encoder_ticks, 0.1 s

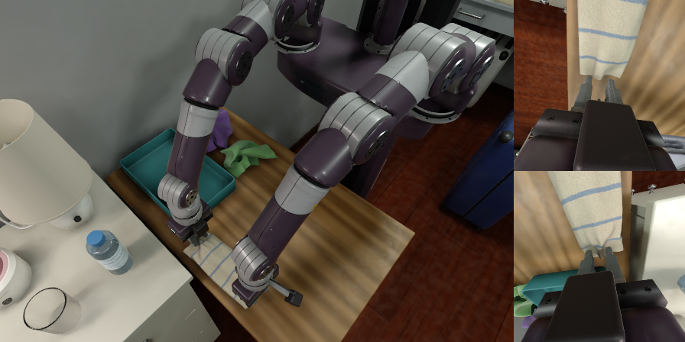R joints -12 78 4 58 0 40 -78, 567 -84 46, -1 0 -100, 100 0 -1, 24. L joints -7 68 27 44 0 42 -83, 566 126 45, -1 0 -100, -100 0 1, 28. Torso joints 814. Base. Camera 706 275 790, -43 -42 -80, -68 73 -2
1914,2935,2096,2713,2045,2499,1158,24,1968,2821,2353,2544,2051,2526,1103,28,814,0,0,2048

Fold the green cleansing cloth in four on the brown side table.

1914,2924,2098,2721,2044,2499,1158,24,1970,2811,2355,2550,2051,2528,1101,28,814,0,0,2048
